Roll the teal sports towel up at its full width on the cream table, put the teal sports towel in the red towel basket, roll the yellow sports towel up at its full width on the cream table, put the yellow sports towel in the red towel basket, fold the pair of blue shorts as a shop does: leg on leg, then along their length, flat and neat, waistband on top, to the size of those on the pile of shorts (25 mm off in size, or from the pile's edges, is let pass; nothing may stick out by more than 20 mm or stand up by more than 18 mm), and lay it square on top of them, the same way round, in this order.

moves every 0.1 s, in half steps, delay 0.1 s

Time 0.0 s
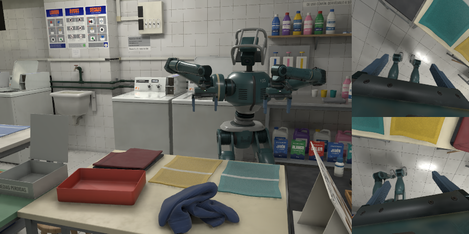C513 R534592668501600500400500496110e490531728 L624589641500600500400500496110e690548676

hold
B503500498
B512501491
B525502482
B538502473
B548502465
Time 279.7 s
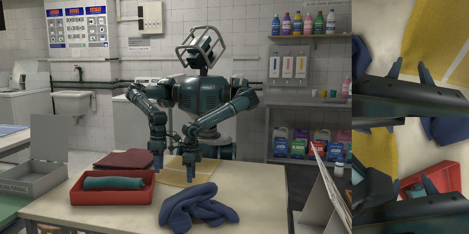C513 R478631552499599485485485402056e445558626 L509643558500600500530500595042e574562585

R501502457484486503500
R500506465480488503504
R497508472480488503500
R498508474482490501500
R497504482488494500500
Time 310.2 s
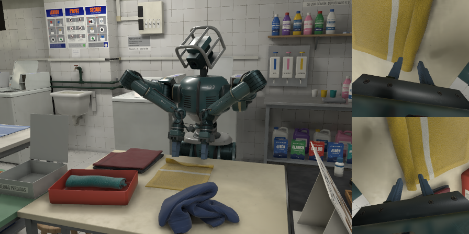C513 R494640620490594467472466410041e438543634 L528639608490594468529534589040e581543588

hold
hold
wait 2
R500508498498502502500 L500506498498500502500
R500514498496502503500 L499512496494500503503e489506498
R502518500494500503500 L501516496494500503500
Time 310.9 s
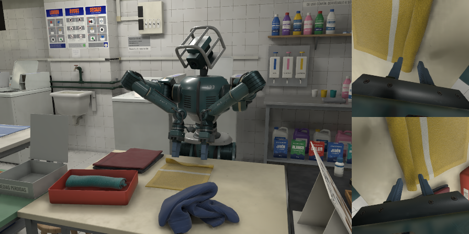C513 R494641619489594466471465411041e439544634 L528640608489594467529535589040e580543588

R500518500494500503500 L501516496494500503500
R498518500 L502518498
R498516498 L502518500500500500497
R500516500502500500500 L500516500
R500516500504500499487 L500516500502500498489
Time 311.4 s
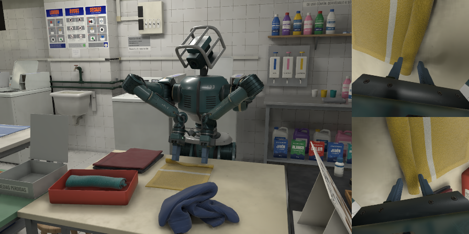C513 R494645619488592464471462412041e441548631 L528645608488592464528538588040e578547587

R499514496506500497500e500502500 L499514496506500497500
R497510492506500497480 L497508492508500499487
R497504492500500500500 L497504492502500500500
R497502494496500503490 L499502496496500501489
R500504498496500501491 L500504498494500501500
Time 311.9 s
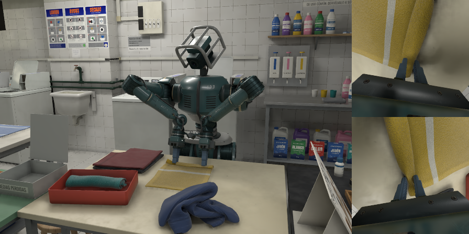C513 R494647618488593466471464411015e441549631 L528647606489593466528536589015e579549587

R500504498498500500494 L500504498498500500495
R498502500500500500494 L502502498500500500495
L502500500
hold
hold
hold
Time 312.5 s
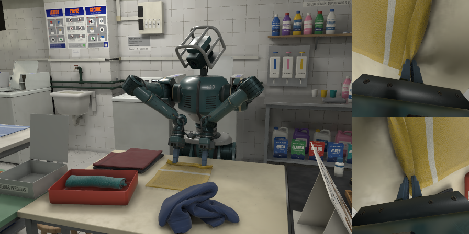C513 R494648618489593465471463412009e441549630 L527647606488593465528537588005e578549587

R498498500504500499500 L502498502504498497500
R498494500506500499500 L503494504506498497500
R498492500508500497500 L503494504508500497500
R500494502510500496500 L500494502510500496500
R500496502510500496500 L500496500510500496500
R500496500510500498500 L500496500510500496500
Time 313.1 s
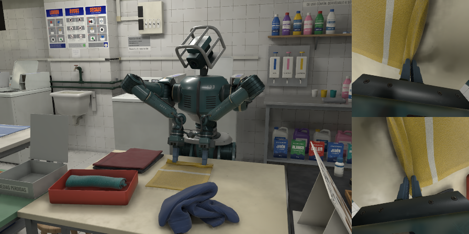C513 R494646618491595471471469409008e439547632 L528646607491595470529531591004e580547587

R500496498515500495500 L502496500515500495500
R497492496521500492500 L499492496521500492500e519484503
R497490496525500492500 L499490494525500492500e519484505
R499490496525500492500 L497490494525500492500e520492501
R499490494525500492500 L499492494525498494500e520500499
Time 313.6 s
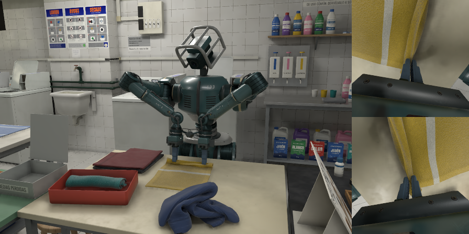C513 R493645618495599485470484406008e436545635 L528644606496599484530516594004e583544588

R499490494525500492500 L499492494525500492500e518506497
R497494492525500492500 L497492492525500492490
R496494490525500490500 L496494488525500492500
R496494488527500489500e492518499 L496496487525500492500
R496494487527500491500 L498496488527500491500
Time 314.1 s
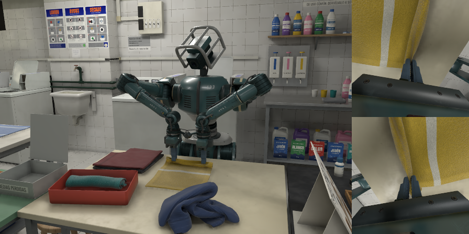C513 R493643616502600507470507405008e432548637 L527642604502600507530493595004e588547587

R496496487527500491500 L498494488527500491500
R496496488525500490500 L498496486527500491500
R496498487525500492500 L496498487525500492500
R493502485523500492500 L496502487523500492500
R493504485523500492500 L495504485523500492500
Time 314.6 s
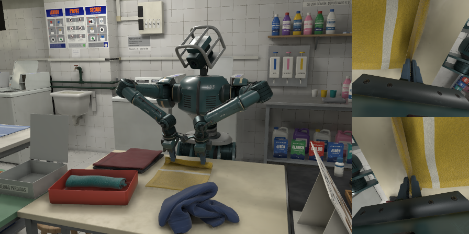C513 R492641612510594532472534410008e432556634 L526641601510594532528466590004e587556585

R493504485523500492500 L495506483523500492500
R495504485523500492500 L495504483523500492500
R495504485523500492500 L497504484521500492500e473526498
R493508485523500494500 L497508484523500494500e469528499
R494510487523500494500 L498512486523500492500e470532501
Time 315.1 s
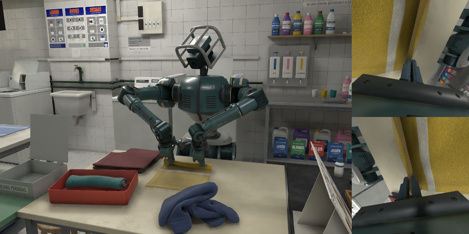C513 R490642608516586549474551418007e435563632 L525642597516586549526449582004e583563584

R496512487523500492500 L498514486523500492500
R496512488521500492500 L496512488521500492500
R497508494513500496500 L499508492513500496500
R498504498 L500504498
hold
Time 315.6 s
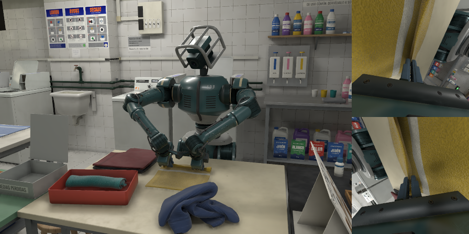C513 R490645605520574564478567429007e441572628 L524645593520574564522433571004e575572585

hold
hold
hold
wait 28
R497500494500500500505
R494498491498500500511
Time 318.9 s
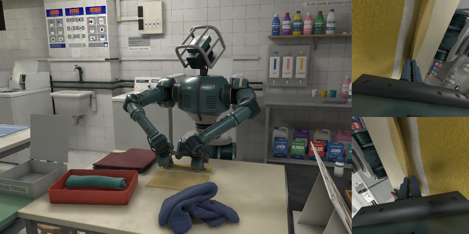C513 R489645605520574564477567429007e441572628 L524645594520574564522433571004e575571585

R494496487496500503500
R495494485492500503503e504482497
R495492485487500504500
R495490485483500505503
R495488483483500505500
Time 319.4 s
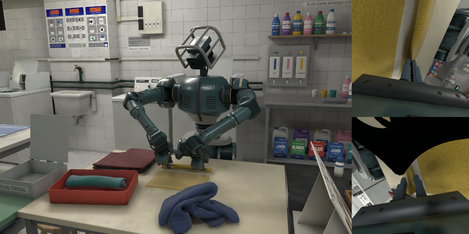C513 R488644601518579558476561425024e441569628 L524645594520574564522433571004e575572585

R495488485483500507503
R498488490479500508500
R500486498477500508504
R500484502477500508500
R500484502477500508503
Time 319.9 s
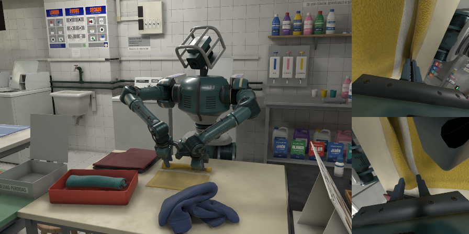C513 R487640599513590542473544415031e437562630 L524645594520574564522433571004e575572585

R500484502475500508500
R500484502475500508500e488456516
R504488510473500511500
R507492519469500511500
R508494525469500511500
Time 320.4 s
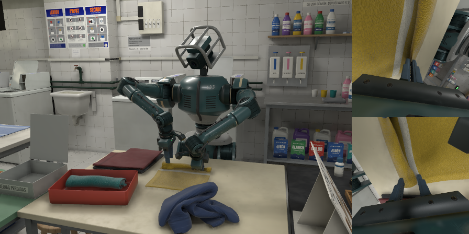C513 R488637601505598517470518406034e433549636 L524645594520574564522433571004e575572585

R508494523469500511504
R508494523469500511500
R508494523469500511500
R508500523471500509500
R508508521475500508500e520472499
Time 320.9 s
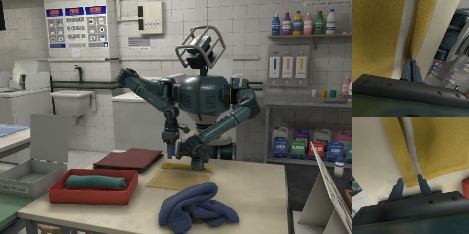C513 R490635607496599489470488405038e434539639 L524645594520574564522433571004e575572585

R505512519477500508500
R505510517477502508500
R507510519477502508503
R505510517479500508500
R504506512487500506500
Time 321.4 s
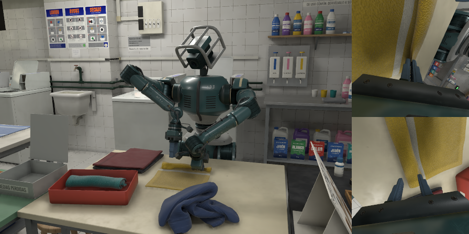C513 R491638612490595471471469409038e438536637 L524645594520574564522433571004e575571585

hold
R500500500500500500503
R500500500502500500503
hold
R502500500500500500500
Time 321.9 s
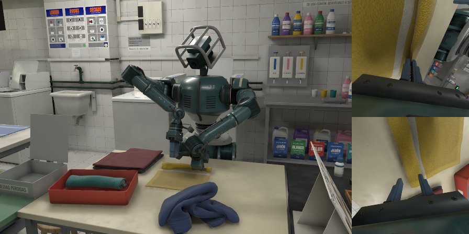C513 R492638613489594468471466411041e440537636 L524645594520574564522433571004e575571585

hold
hold
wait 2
R489506482512500496490
R480512463525500490480e458528515
R474514454531500489500e454538514
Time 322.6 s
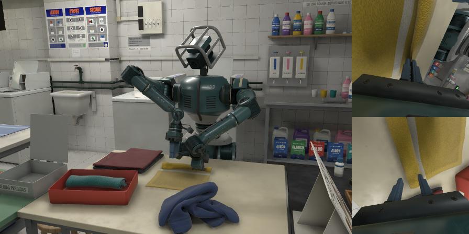C513 R490639609491596475470474408030e437539637 L524645594520574564522433571004e575571585

R476514455531500489482e468536505
R478512455530498487500e482534499
R479512457530498487496
R483516468527498489500
R493518481525500492500
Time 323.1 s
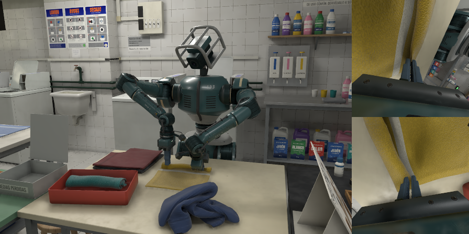C513 R485643599501600500470500405007e432547637 L524645594520574564522433571004e575571585

R496520487523500492500
R496520488521500492500
R497522492
R500522498504500499510
R501514506
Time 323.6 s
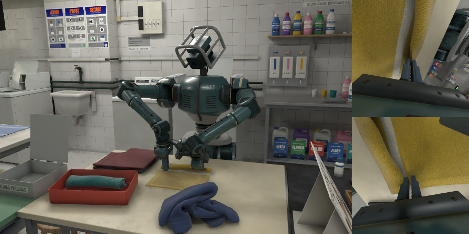C513 R484648596506598517470517406009e433557633 L524645594520574564522433571004e575571585

R504504512500500500522
R504498513498500500500
R504500513496500501500e499484504
R502500510e500488502
hold
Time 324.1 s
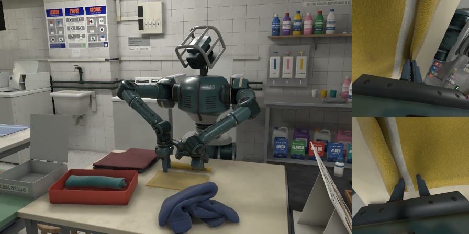C513 R485649598505599515470516406031e432556634 L524645594520574564522433571004e575572585

hold
hold
R510492496498500502497
R515482495494500503500
R517476503487500506504
R511476514479500508508
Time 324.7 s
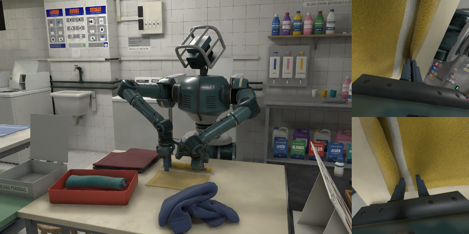C513 R486647598504599513470514406028e433554634 L524645594520574564522433571004e575571585

R508474521475500508500
R508474523475500508500
R509484529473500511500e500466512
R512494535473500511505e501484506
R512498537471500511500e506490499
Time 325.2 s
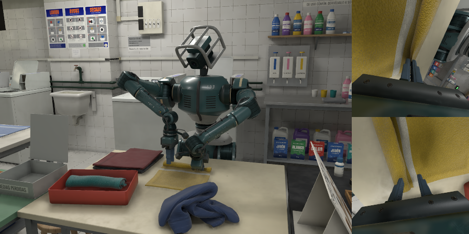C513 R489641605496599489470488405040e434544637 L524645594520574564522433571004e575572585

R512498538471500511503
R513498540471500511500
R512498537473500511500
R507508517475500508500
R500520500481502505500
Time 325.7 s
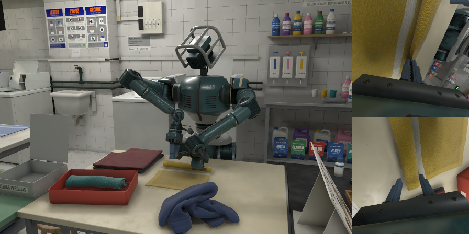C513 R492640614489594467472465411044e438542635 L524645594520574564522433571004e575571585

R497524494490502504500
R497520496
R500518500502500500500
R500518500504500497487
R499514496506500497500
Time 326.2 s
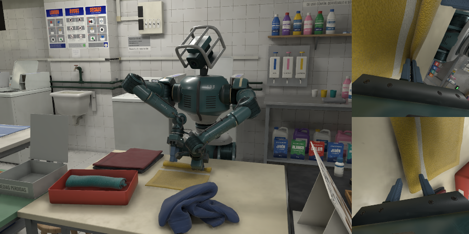C513 R492645614486590459472457414044e441547631 L524645594520574564522433571004e575571585

R496508490506500497479
R496506490500498500500
R497504492496500503500
R499502496496500503500
R500500498
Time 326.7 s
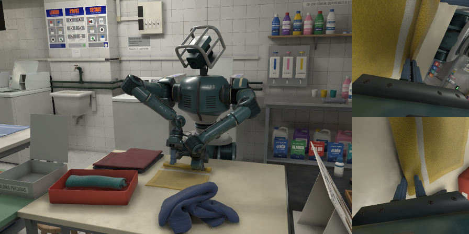C513 R491648612487591460472458413020e440549631 L524645594520574564522433571004e575571585

hold
R500500500500500500490
R500502500
Re494508501
R500502500500500500497
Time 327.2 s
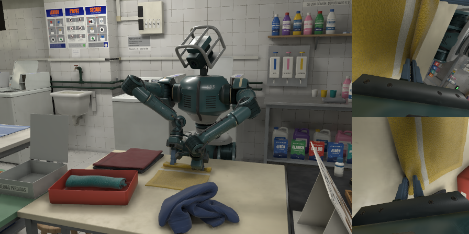C513 R491648612487591460473457414011e440549631 L524645594520574564522433571004e575571585

hold
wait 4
R500500502
hold
hold
hold
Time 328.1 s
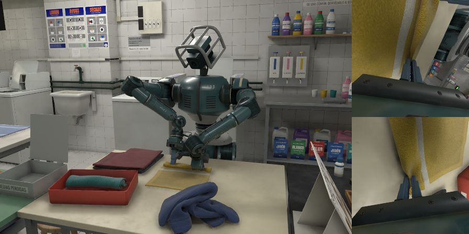C513 R491648612487590459473457414008e439550631 L524645594520574564522433571004e575571585

L499498496500500500510
L496498490500500500514
L495496485496500501500
L495496485492500503504
L495492485487500504500
L495490485485500505503
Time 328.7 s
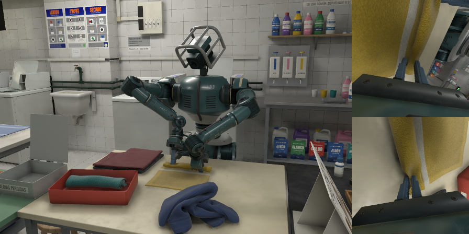C513 R491648612487590460473457414008e439550631 L523644591520576562523435573021e575571585

L493488483483500507500
L493488485481500507503
L496488490479500508500
L500486498477500506504e520458501
L500484502477500506500
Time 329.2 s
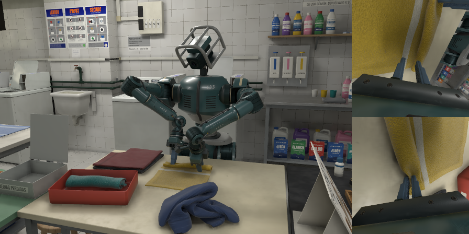C513 R491648612487590460473457414008e439550631 L522641588515586548526449582027e579565584

L500482502475500508503
L500484500475500508500
L502484502475500508500
L504488510473500509500
L505492517471500509503e518452511
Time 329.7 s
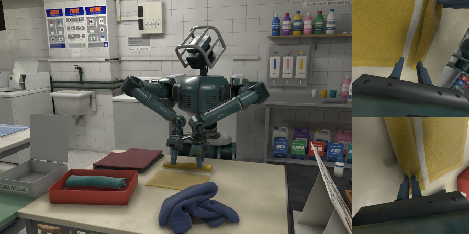C513 R491648612487590460473457414008e439550631 L522637588508596525529473592034e586552586

L506494523469500509500e514448514
L506492525467500510500e511454514
L508492525467500510500e506460513
L508494525469500509500e498458514
L506500523473500509500e490464514
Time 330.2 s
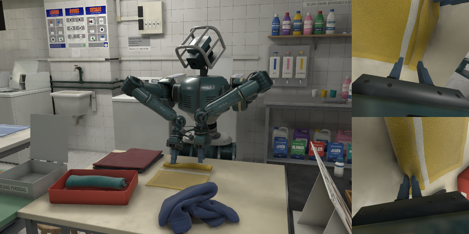C513 R491648612487590459473457414008e439550631 L524635594500600499530500595037e589542588

L506508521477500508503e484476511
L506510521479500508500
L508510521477500508500
L508510521477500506500
L505510519479500506500
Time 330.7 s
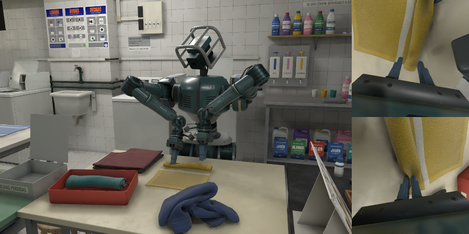C513 R491648612487590460473457414008e439550631 L526636599493597477529524593040e584536591

L502506514487500504500
hold
hold
hold
L500520500490500504506
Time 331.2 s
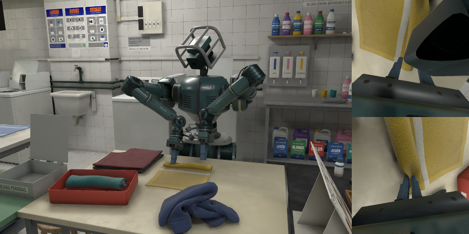C513 R491648612487590460473457414008e439550631 L526638602490594467529534589040e581537591

L500536500481500507505
L500534500
L500522500
L500516500
L500516500502500500486e501522494
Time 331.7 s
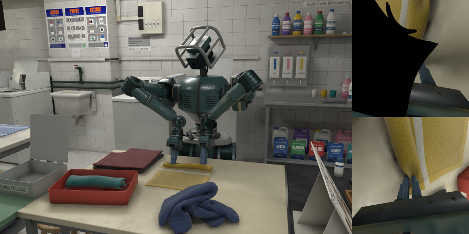C513 R491648612487590460473457414008e439550631 L526644602487590459527543586045e576543589

L497514494506500499500e515522491
L498510490506500499483e523520490
L499506492502500500500
L499504494496500501500
hold
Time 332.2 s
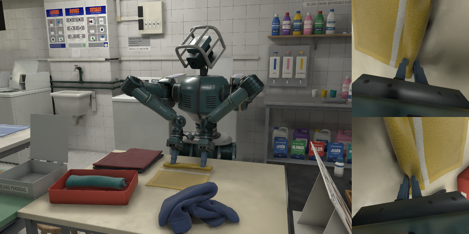C513 R491648612487590460473457414008e439550631 L526647601487592462527540587020e578548587

hold
hold
L500500500500500500490
Le508512497
L500502498
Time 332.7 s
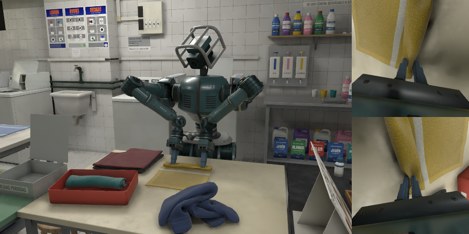C513 R491648612487590460473457414008e439550631 L526647600487591460528542587014e578548587

hold
L500502500500500500494
L500500502500500500494
hold
L500502502
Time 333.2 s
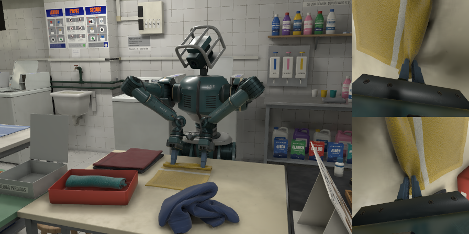C513 R491648612487590460473457414008e439550631 L526647600487591460527542586009e579549587

hold
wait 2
R498496498506500497500 L500498502506500497500
R498492500513500494500 L501494506511500494500
R501490506519500493500 L502492510519500493500
R504490513523500492500 L504492513523500492500
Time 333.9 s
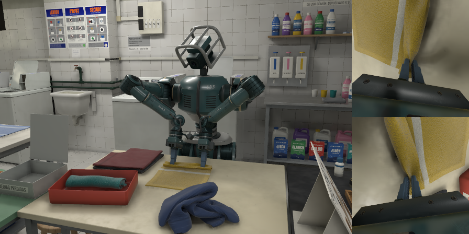C513 R491647612489593465472463411008e438549632 L526646601489593465529537588009e579548587

R507490517525500492500 L507492515525500492500
R507492515525500490500 L505492515527500491500
R504494510527500489500 L504494510529500491500
R502494502531500489500 L500494502531498491500
R502494498533500489500 L500494500533500490500
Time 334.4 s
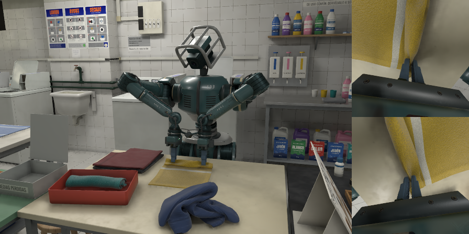C513 R492644615497599490470490405007e433546636 L527644604498599490530510595008e585546587

R500494498533500489500 L500494500533500490500
R500492500533500489500e492518501 L500494498533500490500
R500492500533500489500e494520499 L500492498533500490500
R499494496529500489500 L499494496531500491500
R497496494527500489500 L497496494527500491500
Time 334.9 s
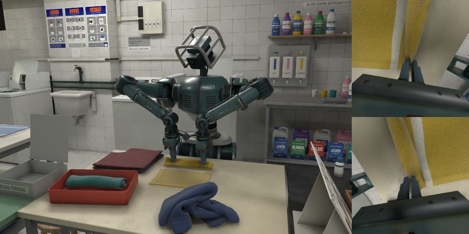C513 R492643615505598516470517406007e431550637 L527642604505598517530483594008e589550586

R497496492525500492500 L497496492525500492500
R496496490523500492500 L498496490523500492500
R498496490523500492500 L498498490525500492500
R496496490525500492500 L496498490525500492500
R495496485523500492500 L495496485523500492500
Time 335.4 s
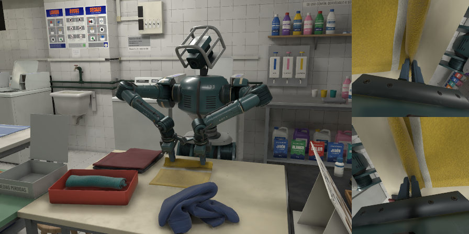C513 R491641612513591540472542414007e431559634 L526641601513590540527457586008e587559584

R493496481521500492500 L495496481521500492500e475520498
R492498479519500493500 L494498479519500495500
R492498477519500493500 L494498477519500495500
R489504469523498494500 L491504469523500492500
R486510464525498494500 L488510463525500492500
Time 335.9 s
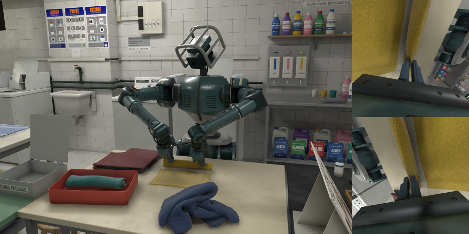C513 R490641607518582555475558422007e435564632 L524640596518582555525442578008e582564584

R489514469517500495500e537532480 L491514469517500493500
R492514479508502497500e524516488 L494514479508500497500
R496512487 L496512487
R496512487500500500500 L498512486502500500500
R496508490 L498508490
